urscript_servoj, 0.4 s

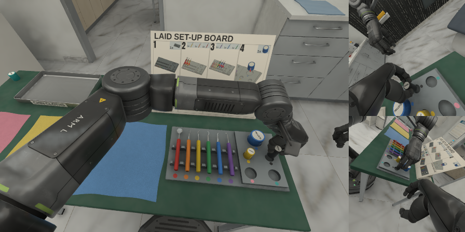R joints 39 92 -40 91 127 -76 -76, 361 -473 102, -1 0 -100, 34 94 0, 34, tips 15 22 124, 24 71 125, 6 71 126, -10 40 66, -22 39 60. L joints 86 -13 -91 78 79 -52 7, 345 -281 69, -1 0 -100, -8 100 0, 16, tips 16 -31 125, 24 -61 125, 6 -63 125, -10 -43 56, -22 -42 51. Torso joints 282. Base. Head 6 49. Camera 93 4 516, 62 7 -78, 10 -100 -1
servoj([0.6849, 1.6011, -0.6989, 1.5841, 2.2135, -1.3218, -1.3254]) # right
rq_move(165) # right
set_thumb([0.015, 0.022, 0.124]) # right
set_index([0.024, 0.071, 0.125]) # right
set_middle([0.006, 0.071, 0.126]) # right
set_ring([-0.010, 0.040, 0.066]) # right
set_little([-0.022, 0.039, 0.060]) # right
servoj([1.4986, -0.2237, -1.5898, 1.3602, 1.3838, -0.9083, 0.1267]) # left
rq_move(213) # left
set_thumb([0.016, -0.031, 0.125]) # left
set_index([0.024, -0.061, 0.125]) # left
set_middle([0.006, -0.063, 0.125]) # left
set_ring([-0.010, -0.043, 0.056]) # left
set_little([-0.022, -0.042, 0.051]) # left
set_torso([0.282])
set_base([0.000, 0.000, 0.0000])
set_head([0.0983, 0.8502])

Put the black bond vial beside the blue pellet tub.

servoj([0.6825, 1.5989, -0.7013, 1.5812, 2.2133, -1.3200, -1.3284]) # right
set_thumb([0.015, 0.021, 0.124]) # right
set_middle([0.006, 0.072, 0.126]) # right
set_little([-0.021, 0.039, 0.060]) # right
servoj([1.4888, -0.2230, -1.5916, 1.3614, 1.3735, -0.9037, 0.1280]) # left
rq_move(251) # left
set_thumb([0.018, -0.046, 0.121]) # left
set_index([0.023, -0.054, 0.123]) # left
set_middle([0.006, -0.056, 0.123]) # left
set_torso([0.283])
set_head([0.1006, 0.8489])
